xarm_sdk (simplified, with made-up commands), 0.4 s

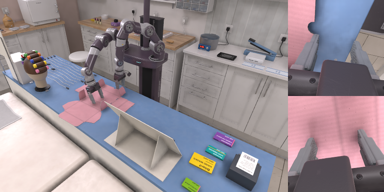R 579 -1 19, 0 34 -94, 100 2 0, 78. L 332 12 19, -1 0 -100, -100 -2 1, 61. Base. Camera 1353 941 860, -68 -46 -57, -57 82 2
right.set_servo_cartesian([579.1, -0.9, 18.8, 179.9, -19.9, 91.0])
right.set_gripper_position(706)
left.set_servo_cartesian([331.7, 12.4, 19.1, 179.4, -0.3, -88.7])
left.set_gripper_position(552)
base.move(0.0, 0.0, 0.0)

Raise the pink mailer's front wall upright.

right.set_servo_cartesian([580.9, -0.2, 16.7, 180.0, -20.0, 91.1])
right.set_gripper_position(710)
left.set_servo_cartesian([330.8, 12.0, 11.6, 179.5, -0.3, -88.7])
left.set_gripper_position(576)
base.move(0.0, 0.1, 0.0)
